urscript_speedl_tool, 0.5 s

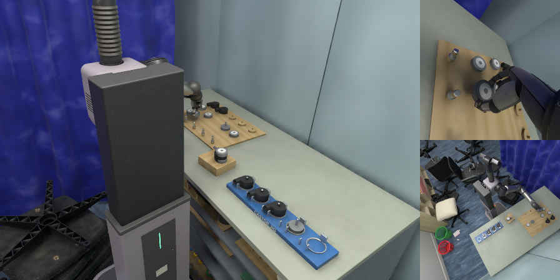R -49 706 1488, 0 100 1, 21 -1 98, 29, tips 13 10 104, 12 67 105, 5 37 53, -8 35 48. Base. Camera 763, 2 51 86, 100 -4 0

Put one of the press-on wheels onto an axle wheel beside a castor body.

speedl(in_tool([-0.171, -0.128, -0.053, -0.01, 0.00, 0.29]), a=5)
rq_move(211)
set_thumb([-0.002, 0.000, 0.002])
set_index([0.000, 0.000, 0.000])
set_middle([0.000, 0.000, 0.000])
set_ring([0.000, 0.002, -0.002])
set_base([0.000, 0.000, 0.000])
